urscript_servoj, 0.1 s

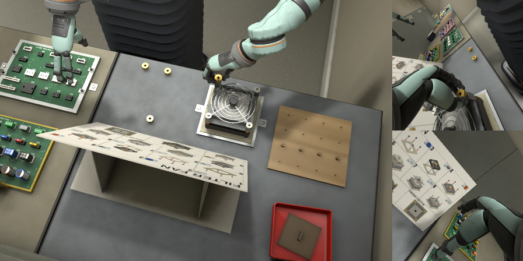R joints 122 25 -119 104 -126 59 -81, 462 14 244, 0 0 -100, 100 0 0, 81, tips 13 -10 103, 18 89 104, 3 90 105. L joints 16 81 -42 112 116 -49 -44, 335 312 97, 1 1 -100, -31 95 1, 12, tips 12 -26 104, 20 -52 106, 5 -51 105. Torso joints 374. Base. Camera 841 386 933, -38 -10 -92, -25 97 0
servoj([2.1236, 0.4390, -2.0751, 1.8191, -2.1962, 1.0294, -1.4079]) # right
rq_move(0) # right
set_thumb([0.013, -0.010, 0.103]) # right
set_index([0.018, 0.089, 0.104]) # right
set_middle([0.003, 0.090, 0.105]) # right
servoj([0.2814, 1.4168, -0.7303, 1.9537, 2.0239, -0.8583, -0.7703]) # left
rq_move(216) # left
set_thumb([0.012, -0.026, 0.104]) # left
set_index([0.020, -0.052, 0.106]) # left
set_middle([0.005, -0.051, 0.105]) # left
set_torso([0.374])
set_base([0.000, 0.000, 0.0000])

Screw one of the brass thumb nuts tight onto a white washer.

servoj([2.1238, 0.4386, -2.0747, 1.8188, -2.1951, 1.0296, -1.4087]) # right
servoj([0.4234, 1.3004, -0.7669, 1.7916, 2.2949, -1.3155, -1.1100]) # left
rq_move(255) # left
set_thumb([0.013, -0.039, 0.100]) # left
set_index([0.018, -0.043, 0.103]) # left
set_middle([0.005, -0.045, 0.103]) # left
set_base([0.000, 0.000, -0.0001])
